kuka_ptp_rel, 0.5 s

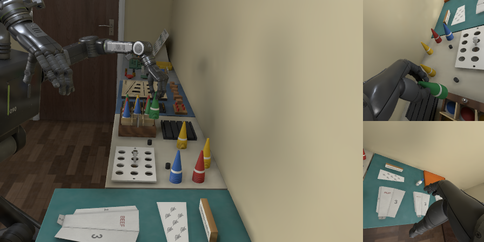R joints 143 62 -82 104 -86 108 -131, 401 -320 435, 0 0 -100, 99 -15 0, 96, tips 15 -12 123, 21 106 124, 4 106 125, -13 107 122, -28 104 102. L joints 136 78 -120 99 107 -58 -12, 501 386 205, 5 -3 -100, -86 50 -6, 11, tips 15 -33 124, 24 -60 125, 6 -58 126, -10 -43 56, -22 -42 51. Torso joints 212. Base. Camera 819 -1018 680, -12 92 -38, 98 17 10

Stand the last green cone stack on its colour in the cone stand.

L: PTP_REL {A1 1.88, A2 18.25, A3 5.58, A4 6.93, A5 -3.05, A6 -11.25, A7 -7.44}
L: GRIP(0.0)
